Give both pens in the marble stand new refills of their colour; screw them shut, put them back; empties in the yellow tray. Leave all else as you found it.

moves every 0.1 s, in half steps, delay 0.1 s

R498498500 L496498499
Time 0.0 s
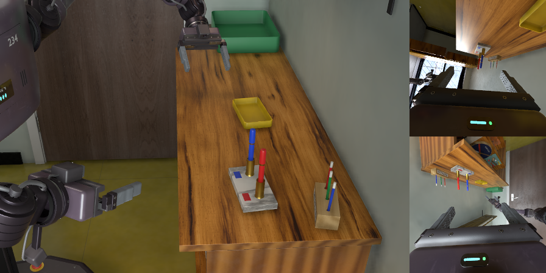C532 R462621412545535582412506546110e349590362 L505633556522553418595510531110e410583617

B502498504
B508492514
B516484527
B524477540
R501504492 B531472551
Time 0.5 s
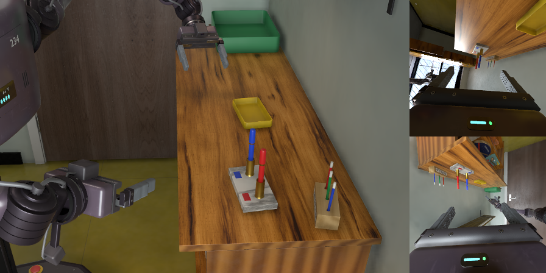C532 R472620413539535585408506540110e364591354 L504633560528553420592510538110e405584612

B537467560
B542463567
B544461572
B545461574
B544461573
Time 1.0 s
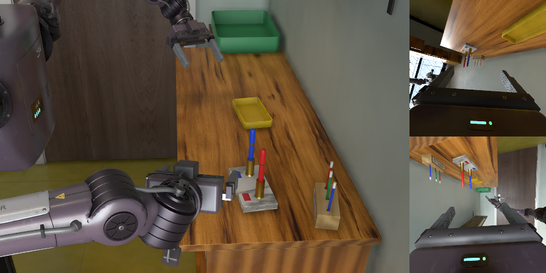C532 R509621419516535592401505515110e419591335 L502633569547553430579510561110e392584595

B542463570
B539466564
B534470555
B527475545
B519481533
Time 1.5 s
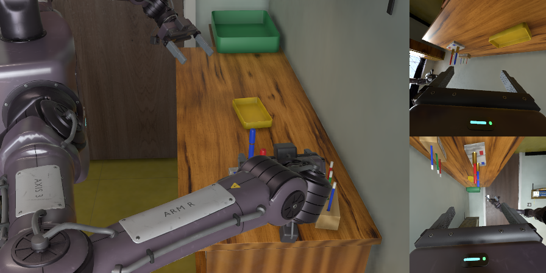C532 R539621433494535593401505491110e470590330 L498633577562553443563510577110e384583577

B511489520
hold
hold
hold
hold
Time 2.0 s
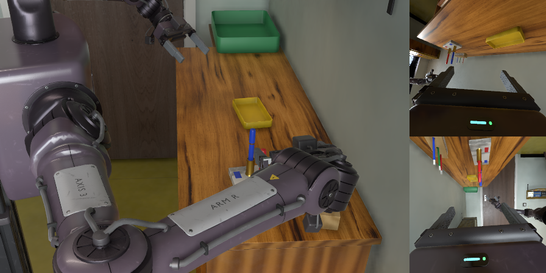C532 R542621436491535593401506488110e477590330 L496633579564553445560510579110e383583574

hold
hold
hold
hold
R496498499500500502460 L496498497498500500460
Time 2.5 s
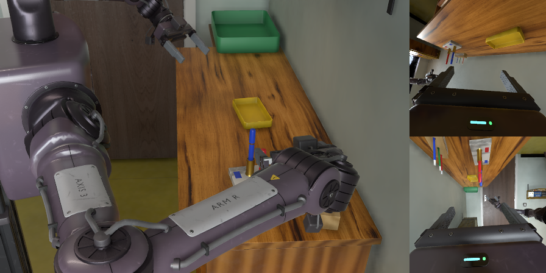C532 R542621436491535593401505488110e477591330 L496633579564553445560510579110e383583575

R497500506499504508460 L502502488493494505460
R498502512497510518460 L508508477484488514460
R494504523497520534460 L513514458468478525460
R495504534496528548460 L518522440454468535460
R494506539495534558460 L522524429445462542460
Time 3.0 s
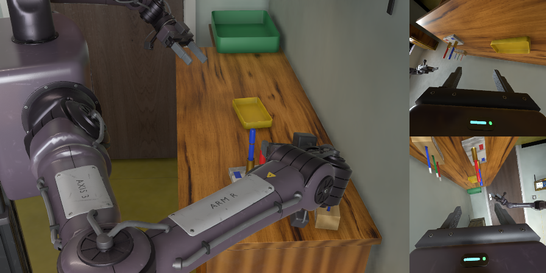C532 R542622440494536593401485499071e478591330 L499636572564552443547533582070e383585575

R493506543494538564465 L525526423440460547464
R493506545495540566500 L527526421439460549500
R493508545497542568500 L527526421439460551500
R493508543497544570500 L525528421439460551500
R493508543497546570500 L525528423439462551500
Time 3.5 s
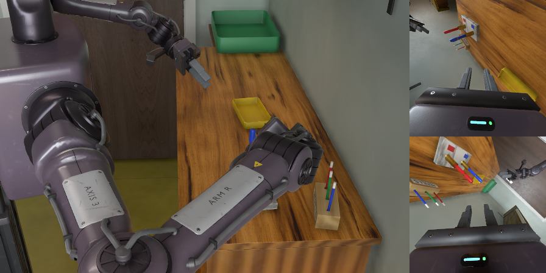C532 R540624452505540592434432533029e482596332 L506644551563548439491583555028e386590577

R493508543496548572500 L525526423439464553500
R493510543498550575500 L527526423439464553500
R495510542496554576500 L527528423441464553500
R493510541493556578500 L525528423440464555500
R491510541493560578500 L525526423440466555500
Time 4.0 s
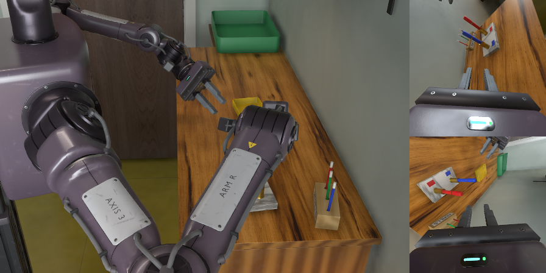C532 R539627465516551585514414549029e492607339 L514652530562543434438578493028e394600579

R491512541492564576500e572526579 L525526423440468555500
R491512541490568575500e578510594 L525526423442468555500
R489512541488570575500e577486600 L524526427444470556500
R488514539484574572500e573450601 L522522437452476547500
R488512537481576568500e562414593 L519516448464482535500
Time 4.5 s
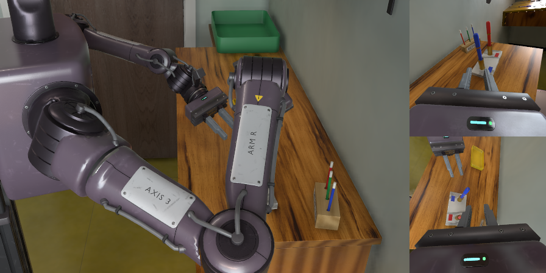C532 R537631478520574564592463514029e516609367 L522660507561537430422515440028e407618577

R488512535478582563500e551388597 L512508463478488523500
R486510534474588561500e534376603 L510502477490494511500
R486510534471592556500e514370616 L506500489
R487510532468594549500e492370624 L503498492500500500500
R487510530465592541500e473386629
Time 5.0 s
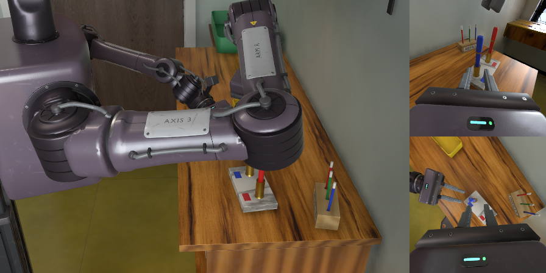C532 R534635487512594531584506447029e524582390 L525661502561537430424500435028e411623576

R488508526465584531500e458408633 L498498498
R491510521470566521500e456440610
R494514513480546513500e465470579
R495518503491524507500e481488543
R496518497498506502500e493496517
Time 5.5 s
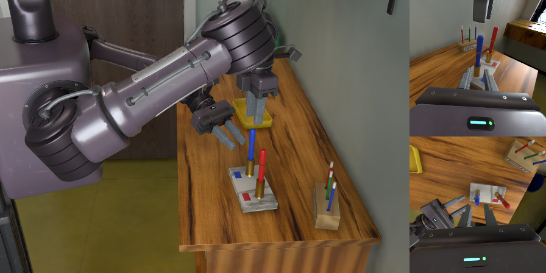C532 R532638493500600500535500406029e514561420 L525661502561536429424500435028e412623576

R499514496e497498506
R498510498e497498506
hold
hold
hold
